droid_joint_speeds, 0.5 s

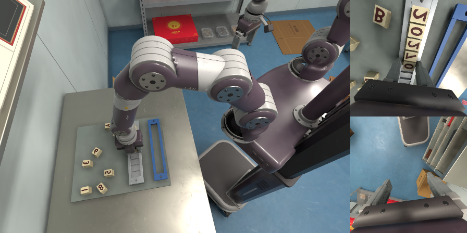R joints -11 0 18 127 0 35 11, 322 -136 229, 0 0 -100, 0 100 0, 94. L joints 51 40 24 97 1 18 97, 298 486 46, 0 0 -100, -51 -86 0, 40. Torso joints 794. Base. Camera -24 551 806, 38 -34 -86, -64 -76 1

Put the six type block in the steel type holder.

[0.00, 0.00, 0.00, 0.00, 0.00, 0.00, 0.00, 0.00, 0.00, -0.09, -0.02, 0.05, 0.00, 0.07, 0.00, 0.58, 0.000, 0.000, 0.000, 0.000]
